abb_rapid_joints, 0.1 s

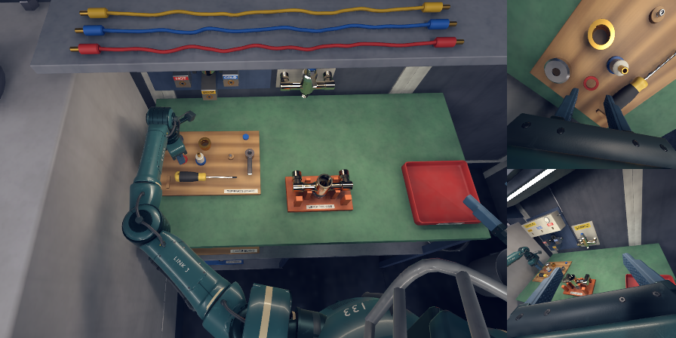R joints 36 57 9 144 -103 76 33, 393 -202 386, 79 54 -29, 53 -84 -12, 110. L joints 79 63 -83 54 -93 85 -56, 497 564 69, 0 0 -100, -73 -68 0, 48. Torso joints 420. Base. Camera 88 240 994, 40 7 -91, 19 -98 1
T_ROB_R: MoveAbsJ [36.2,56.6,9.3,143.8,-102.7,76.1,32.9], vmax, fine, tool0;
T_ROB_R: g_MoveTo 110.0;
T_ROB_L: MoveAbsJ [78.6,62.8,-82.7,53.8,-92.8,84.9,-56.4], vmax, fine, tool0;
T_ROB_L: g_MoveTo 47.7;
Set_torso [419.5];
Set_base [0.0,0.0,0.0];

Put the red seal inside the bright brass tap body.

T_ROB_R: MoveAbsJ [36.2,56.6,9.2,143.8,-102.7,76.1,32.9], vmax, fine, tool0;
T_ROB_L: MoveAbsJ [77.6,62.0,-82.8,52.8,-92.7,83.8,-56.7], vmax, fine, tool0;
